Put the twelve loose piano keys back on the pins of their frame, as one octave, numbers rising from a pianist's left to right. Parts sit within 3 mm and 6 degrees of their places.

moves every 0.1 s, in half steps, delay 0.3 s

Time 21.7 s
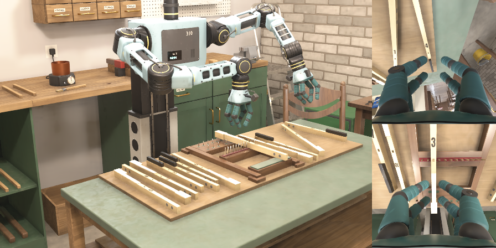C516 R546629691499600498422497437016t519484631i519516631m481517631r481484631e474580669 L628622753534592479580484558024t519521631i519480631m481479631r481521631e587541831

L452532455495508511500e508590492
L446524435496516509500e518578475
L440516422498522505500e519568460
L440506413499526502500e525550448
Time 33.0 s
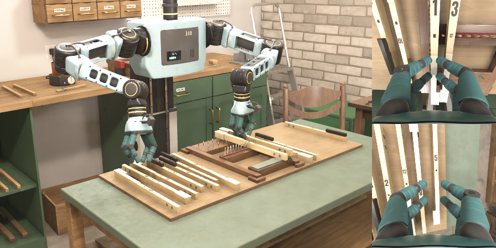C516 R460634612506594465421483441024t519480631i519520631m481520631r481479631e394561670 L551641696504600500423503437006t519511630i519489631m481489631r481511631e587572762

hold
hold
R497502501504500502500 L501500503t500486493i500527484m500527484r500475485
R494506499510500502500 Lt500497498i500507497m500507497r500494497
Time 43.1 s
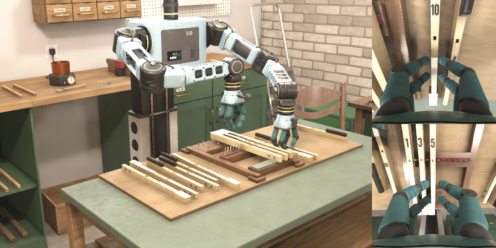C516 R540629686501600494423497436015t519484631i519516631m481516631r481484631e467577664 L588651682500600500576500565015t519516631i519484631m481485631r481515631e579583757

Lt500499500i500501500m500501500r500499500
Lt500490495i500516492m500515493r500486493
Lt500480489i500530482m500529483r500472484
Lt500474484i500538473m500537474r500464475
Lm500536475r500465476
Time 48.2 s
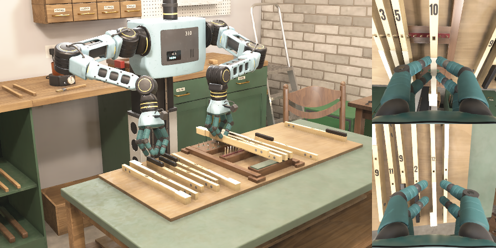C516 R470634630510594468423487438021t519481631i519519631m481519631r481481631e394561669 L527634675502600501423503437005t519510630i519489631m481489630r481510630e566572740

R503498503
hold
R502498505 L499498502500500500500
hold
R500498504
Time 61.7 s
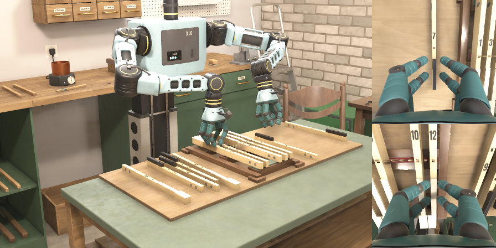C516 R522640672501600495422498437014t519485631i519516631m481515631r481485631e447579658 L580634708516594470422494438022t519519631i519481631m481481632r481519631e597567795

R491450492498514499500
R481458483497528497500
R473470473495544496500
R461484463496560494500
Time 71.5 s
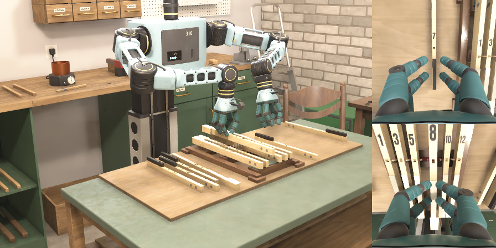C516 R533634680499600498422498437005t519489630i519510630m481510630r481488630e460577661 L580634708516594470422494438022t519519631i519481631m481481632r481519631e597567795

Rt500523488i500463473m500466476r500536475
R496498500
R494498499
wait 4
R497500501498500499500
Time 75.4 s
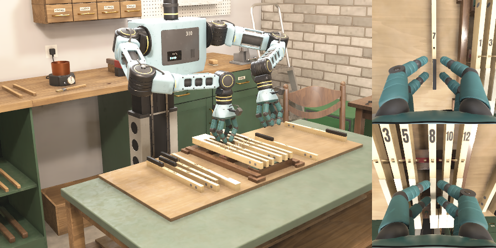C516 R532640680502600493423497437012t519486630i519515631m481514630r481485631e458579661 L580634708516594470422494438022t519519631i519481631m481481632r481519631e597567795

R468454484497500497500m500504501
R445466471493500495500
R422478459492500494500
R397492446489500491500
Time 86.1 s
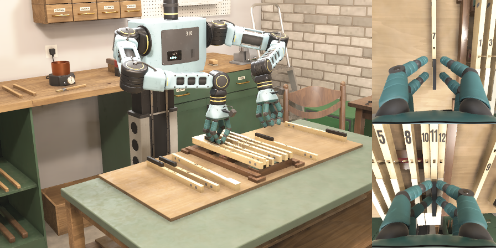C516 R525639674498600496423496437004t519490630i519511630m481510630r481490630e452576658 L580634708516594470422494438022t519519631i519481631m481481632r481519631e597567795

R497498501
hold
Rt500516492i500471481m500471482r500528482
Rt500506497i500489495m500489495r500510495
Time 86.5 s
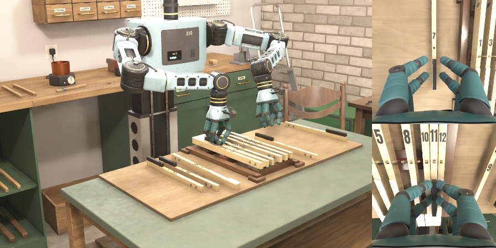C516 R525640674498600496423496437004t519490630i519511630m481510630r481490630e452576658 L580634708516594470422494438022t519519631i519481631m481481632r481519631e597567795

Rt500499500i500501500m500501500r500499500
R497498501500500500500t500498500i500502500m500502500r500498500
Ri500502500m500502500
hold
hold
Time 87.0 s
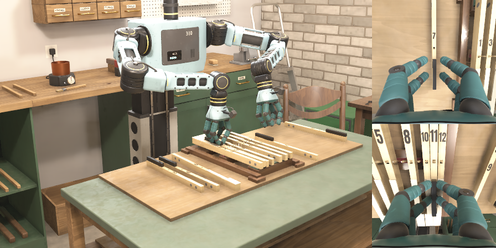C516 R525640674498600496423496437008t519488630i519512631m481512631r481488631e452576658 L580634708516594470422494438022t519519631i519481631m481481632r481519631e597567795

hold
R499498502
R499490502
R497482501
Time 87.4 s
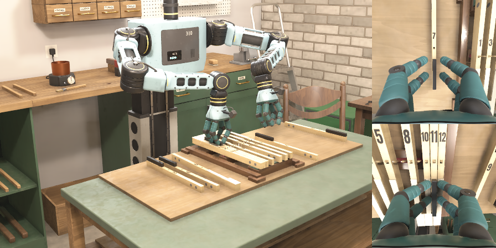C516 R525640674498600496423496437010t519488630i519514631m481514631r481487631e452576658 L580634708516594470422494438022t519519631i519481631m481481632r481519631e597567795

R497468501
R497460501500502500500t500495500i500505500m500505500r500494500
R496456498500510500500t500494501m500506500
R494458493499520497500t500494501i500505500r500494500
R491468485495536496500i500503500
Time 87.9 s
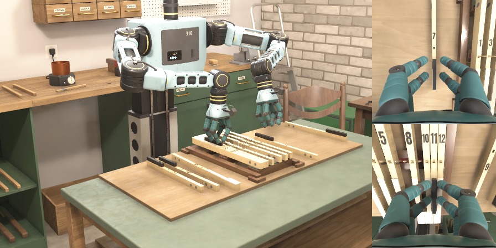C516 R525636674498600496423496437010t519488630i519514631m481514631r481487631e452574658 L580634708516594470422494438022t519519631i519481631m481481632r481519631e597567795

R486480481494552493500r500498500
R484490476495568491500t500499500m500501500
R482494472494580489500
R481498468495586487500
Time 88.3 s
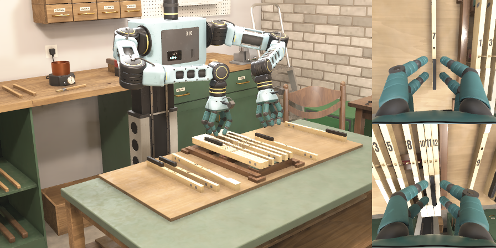C516 R524630672499600495415496448021t519481631i519519631m481519631r481481631e450572657 L580634708516594470422494438022t519519631i519481631m481481632r481519631e597567795

R479500467496590485500
R481500468496590483500
R481500468497590481500
R481498468497590481500
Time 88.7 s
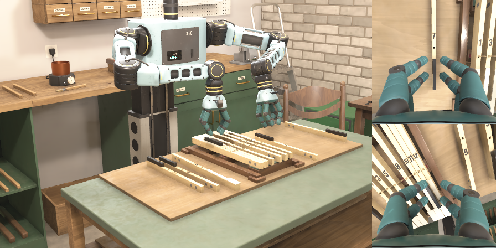C516 R522629667503600491400502492023t519481631i519520631m481520631r481480631e444573656 L580634708516594470422494438022t519519631i519481631m481481632r481519631e597567795

R479500467499590482500
R479498467500590480500
R479500467501590478500
R481498468501590477500
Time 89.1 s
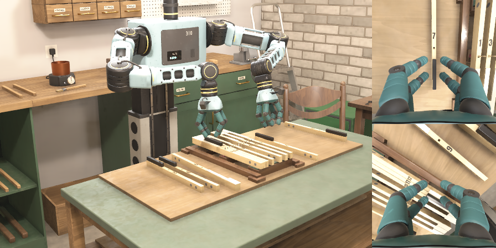C516 R519629661508599487411513544023t519481631i519520631m481520631r481480631e438575656 L580634708516594470422494438022t519519631i519481631m481481632r481519631e597567795

R481500468503590477500
R481500468504588476500
R481500468505588474500
R481500468507588475500e467504505
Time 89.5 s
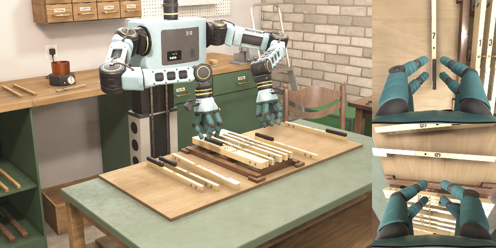C516 R516629655512598483448521583023t519481631i519520631m481520631r481480631e432577657 L580634708516594470422494438022t519519631i519481631m481481632r481519631e597567795

R481500468508588473500e472502505
R479502467508588473500
R481506468508586471500
R481512470511586470500
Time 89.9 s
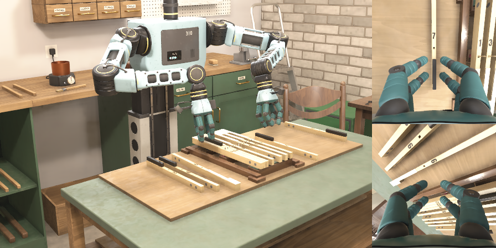C516 R513629649516596479499522598023t519481631i519520631m481520631r481480631e427578658 L580634708516594470422494438022t519519631i519481631m481481632r481519631e597567795

R483516469511582470500
R483520473510574472500
R486518477508562477500
R488514484505546483500
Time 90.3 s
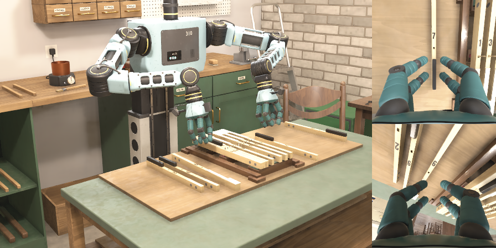C516 R510630644521594475551512585023t519481631i519520631m481520631r481480631e421579660 L580634708516594470422494438022t519519631i519481631m481481632r481519631e597567795

R491510490505530489500
R495504496503516493500
hold
hold
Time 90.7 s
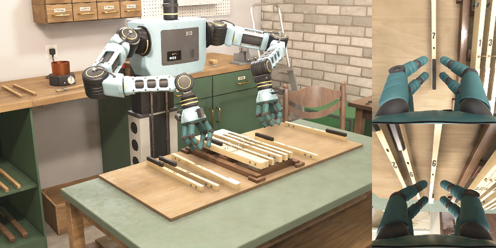C516 R508634639523593471578500563023t519481631i519520631m481520631r481480631e419581662 L580634708516594470422494438022t519519631i519481631m481481632r481519631e597567795

hold
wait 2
R505502493503500503500
R512508483509500508500
R523516467519502517500
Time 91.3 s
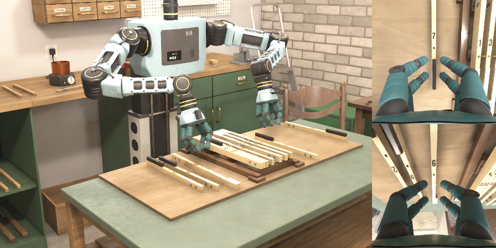C516 R508634639524593471581497559023t519481631i519520631m481520631r481480631e418581662 L580634708516594470422494438022t519519631i519481631m481481632r481519631e597567795

R534524452527502523500
R545534443534500528500
R545544443536500529500
R537548455529500524500
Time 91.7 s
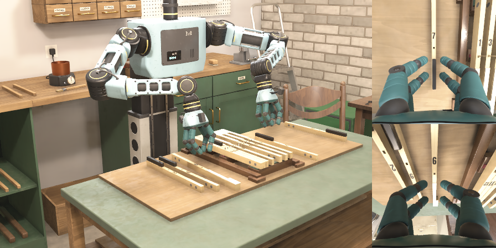C516 R511637634516597480581498558023t519481631i519520631m481520631r481480631e427583660 L580634708516594470422494438022t519519631i519481631m481481632r481519631e597567795

R524548469519500517500
R511544485
R502536495t500504500i500495500m500495500r500504500
R498528499
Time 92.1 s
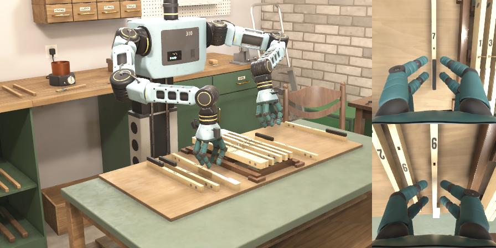C516 R517645626501600499581499558023t519481631i519520631m481520631r481480631e448583660 L580634708516594471422494438022t519519631i519481631m481481632r481519631e597567795

R497518501t500504500r500504500
Rt500504500i500495500m500495500r500504500
R499502502500500500500t500504500i500495500m500495500r500504500
Rt500504500r500504500
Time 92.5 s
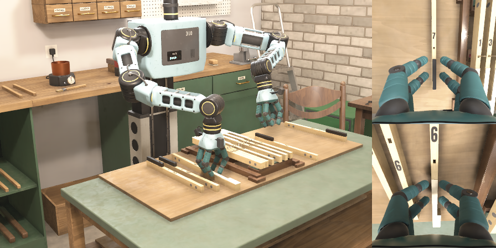C516 R518650625500600500581500558015t519484631i519516631m481516631r481484631e451584662 L580634708516594470422494438022t519519631i519481631m481481632r481519631e597567795

Rt500502500i500500501m500495500r500504500
Rt500504499i500493498m500493498r500506498
Rt500514494i500478489m500479489r500521490
Rt500522487i500465477m500467478r500533479
Rt500525485i500463474m500464474r500536475
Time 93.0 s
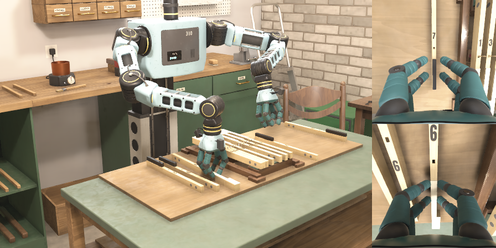C516 R518651625500600500581500558009t519487631i519513632m481512632r481487631e451585662 L580634708516594470422494438022t519519631i519481631m481481632r481519631e597567795

R499490502
R499478502i500464474
R499462502t499523487
R497448501
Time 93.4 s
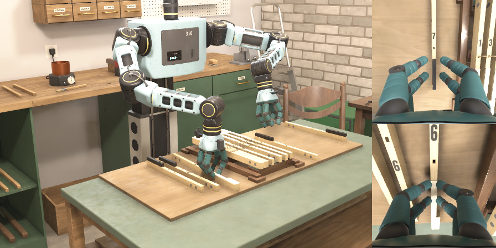C516 R518651625500600500581500558005t519489630i519511631m481510630r481489630e451585662 L580634708516594470422494438022t519519631i519481631m481481632r481519631e597567795

R497436503500498500500
R499430508500494500500
R503432514500482500500
R505438524502468501500
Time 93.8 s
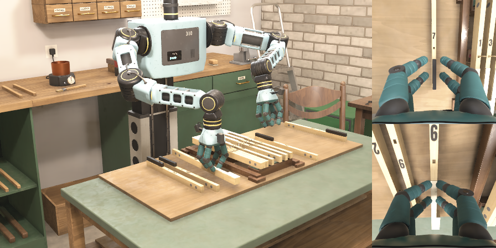C516 R518643625500600499581500559005t518489630i519511631m481510630r481489630e450582660 L580634708516594470422494438022t519519631i519481631m481481632r481519631e597567795

R510450533502450501500
R513466545501434503500
R514482552499422502500
R516490557499414502500
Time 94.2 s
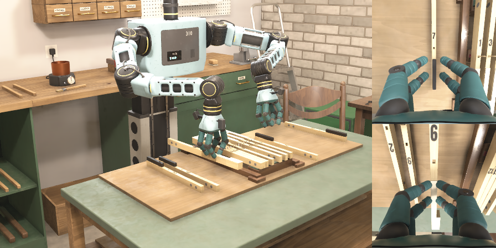C516 R519632628500600499571500571005t518489630i519511631m481510630r481489630e448579659 L580634708516594470422494438022t519519631i519481631m481481632r481519631e597567795

R517494560500410500500
R518498563502408501500
R518498563501408503500
R517500560501408503500
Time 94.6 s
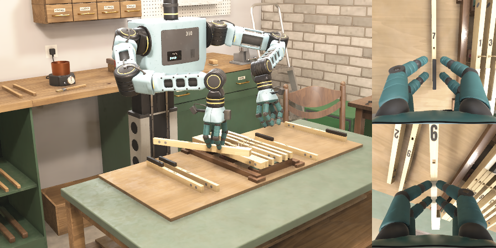C516 R522630637500600499529501596005t518489630i519511631m481510630r481489630e448578658 L580634708516594470422494438022t519519631i519481631m481481632r481519631e597567795

R517498560501408503500
R517500560501408503500
R518498563500408500500
R519498561500408500500
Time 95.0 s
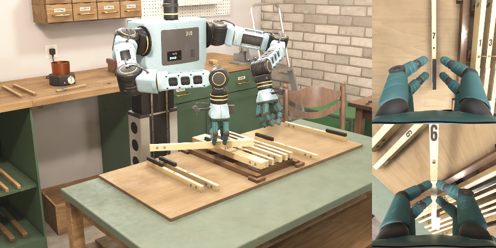C516 R525630647499600499475501597005t518489630i519511631m481510630r481489630e450578658 L580634708516594470422494438022t519519631i519481631m481481632r481519631e597567795

R517498560501410503500
R517498560501410503500
R517498560501408503500
R517498560499408502500
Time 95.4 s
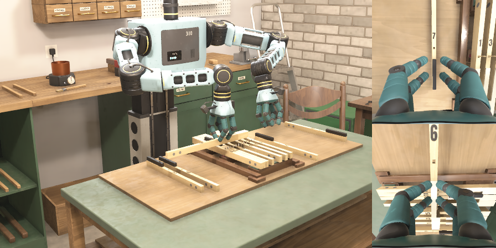C516 R529630657499600498429501570005t518489630i519511631m481510630r481489630e452577659 L580634708516594470422494438022t519519631i519481631m481481632r481519631e597567795

R517498560499408502500
R517498560501408503500
R517500562501408503500
R517498560501410503500
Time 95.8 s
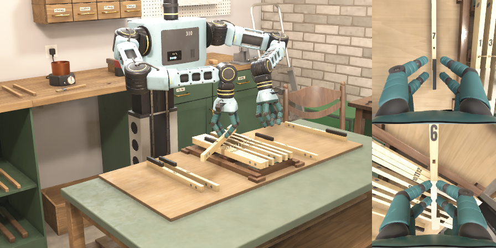C516 R532630667499600498403499523005t518489630i519511631m481510630r481489630e456576660 L580634708516594470422494438022t519519631i519481631m481481632r481519631e597567795

R516500557502414501500
R514500552502420501500
R511506544502434501500
R509510534500448500500
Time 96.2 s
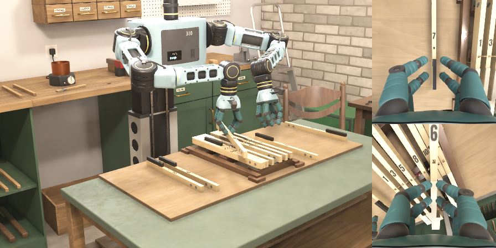C516 R536630677498600498405498470005t518489630i519511631m481510630r481489630e462575661 L580634708516594470422494438022t519519631i519481631m481481632r481519631e597567795

R506516522500466500500
R501516512500482500500
R499514506500492500500
hold
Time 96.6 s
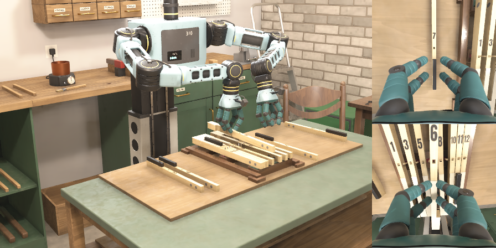C516 R538632684498600498420497440005t518489630i519511631m481510630r481489630e465575663 L580634708516594470422494438022t519519631i519481631m481481632r481519631e597567795

hold
hold
hold
R496500500497500497500
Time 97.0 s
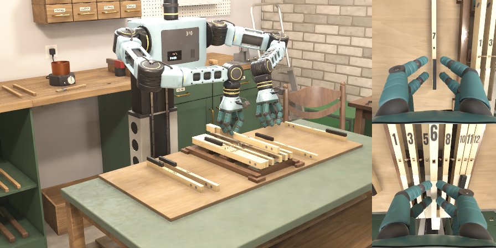C516 R538634685498600498422497437005t518489630i519511631m481510630r481489630e466576663 L580634708516594470422494438022t519519631i519481631m481481632r481519631e597567795

R496504500493498495500
R495508502492498492500
R497510503492498492500t501522487i499464473m499465474r499535476
R497512503494498493500
R497512503495500496500
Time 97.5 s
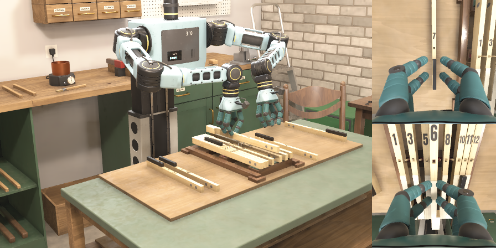C516 R538635684500600495423497436005t518489630i519511631m481510630r481489630e465576663 L580634708516594470422494438022t519519631i519481631m481481632r481519631e597567795

R497512501
R497510501
R497510501
R497510501
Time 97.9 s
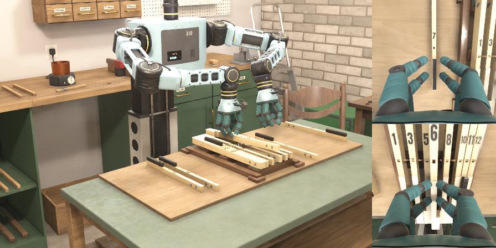C516 R537637685503600493423498436005t519489630i519511631m481510630r481489630e464577663 L580634708516594470422494438022t519519631i519481631m481481632r481519631e597567795

R497510501
R497510501
R497510501
hold
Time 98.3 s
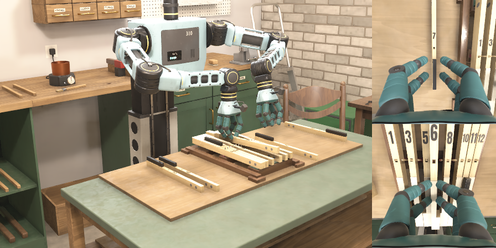C516 R537639685503600492423498436005t519489630i519511631m481510630r481489630e464578663 L580634708516594470422494438022t519519631i519481631m481481632r481519631e597567795

hold
hold
Rt500519490i499468478m499469479r499531480 L497502501504500502500
Rt500508496i500485493m500486493r500514493 L496504500508500506500
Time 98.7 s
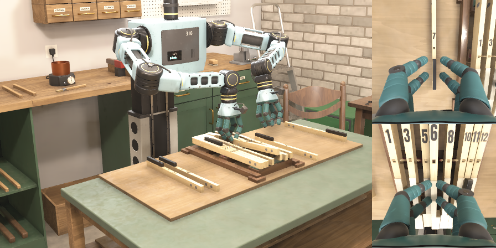C516 R537640685503600492423498436005t519489630i519511631m481510630r481489630e464579663 L580634708516594470422494438022t519519631i519481631m481481632r481519631e597567795

Rt500499500i500501500m500501500r500499500 L493512501519500511500
R497498501t500498500i500503500m500503500r500497500 L488520501528500516500
R497490501t500498500i500502500m500502500r500498500 L488530501535498520500
R497480501 L488536501537498520500
R497466501 L488540501530500515500
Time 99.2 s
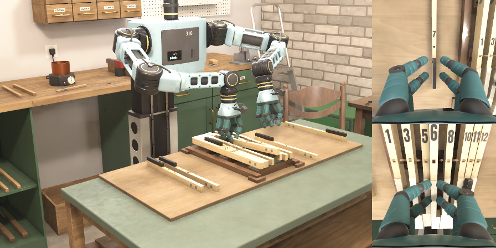C516 R537640685503600492423498436008t519488630i519512631m481512631r481487630e464579663 L580636708513596477422495437022t519519631i519481631m481481632r481519631e597568791

R498456499i500501500m500501500 L490540502521500511500
R498452499t500499501i500502500m500502500r500499500 L495536502
R499454502t499499501 L497530503t500496500i500505500m500506500r500494500
R499466502t499498501m500502500 L497522501
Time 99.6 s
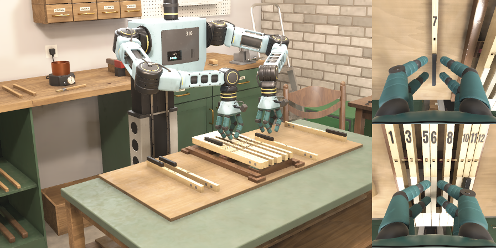C516 R537637685503600492423498436011t519486630i519514631m481513631r481486630e464577662 L578642709502600496423499436022t519519631i519481631m481481632r481519631e595570783

R499478502i500501500r500499500 L497514501500500500500t500496500m500506500
R497490501 Lt500496500i500505500m500506499r500494499
Lt500496500i500505500m500506499r500494499
L497500501t500496500i500505500m500501500r500495500
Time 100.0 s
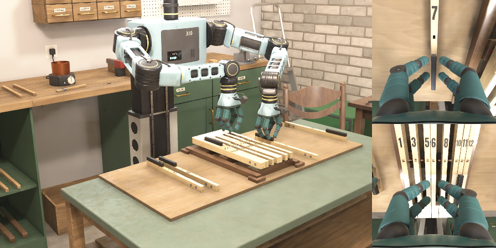C516 R538630685504600492423498436014t519485631i519515631m481515631r481485630e464574662 L577647709500600500423500436015t519516631i519484631m481486632r481515631e594572781

Lt500498500i500505500r500501500
Lt500492497i500514494m500516493r500486494
Lt500483491i500528483m500530482r500472483
R493498497t500497500i500503500m500503500r500496500 Lt500475485i500537473m500539472r500462473
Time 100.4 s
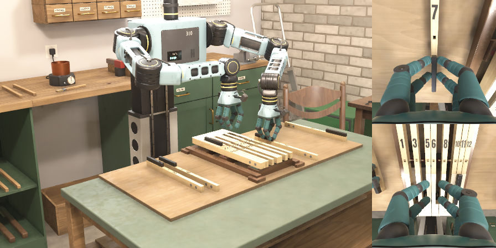C516 R538629685503600492423498436015t518484631i519516631m481516631r481484630e464574662 L577648709500600500423500436008t519512631i519488632m481488632r481512632e594572781

R486498492498500499500 L499496502i500535474m500537473
R469498480496500498500 L497490501
R452500466495500498500 L497478501
R427500446492500494500 L497464501
